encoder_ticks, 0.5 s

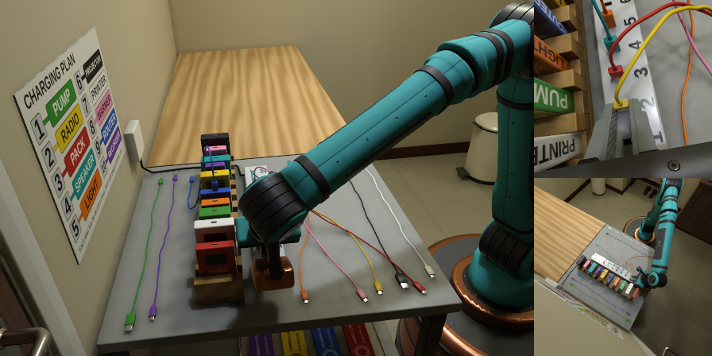R joints -22 15 98 -34 82 -60, 738 142 853, 4 -59 -81, -100 -3 -2, 15. Base. Camera 774 774 1399, -6 -85 -53, -99 10 -4
1795,2217,3157,1656,2985,1367,15,0,0,2048

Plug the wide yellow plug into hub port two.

1794,2216,3159,1656,2981,1371,27,0,0,2048
